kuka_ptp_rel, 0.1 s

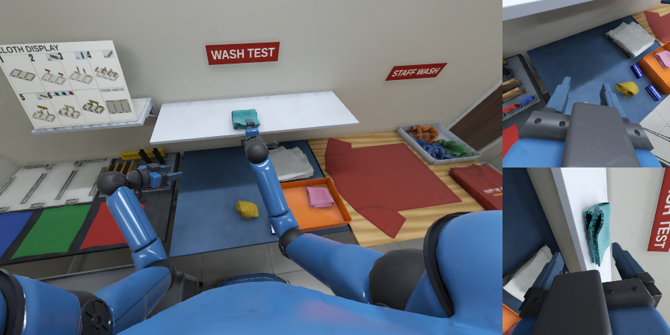R joints -20 20 108 -19 -62 -74, 695 -62 1172, 93 3 -37, 37 1 93, 94. L joints 26 12 115 45 -97 -46, 565 279 1095, 61 -48 -62, -62 -79 0, 58. Torso joints 752. Base. Head -6 52. Camera 105 -8 1671, 61 -7 -79, -11 -99 0

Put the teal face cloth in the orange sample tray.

R: PTP_REL {A1 0.52, A2 1.45, A3 -3.02, A4 0.25, A5 1.62, A6 0.10}
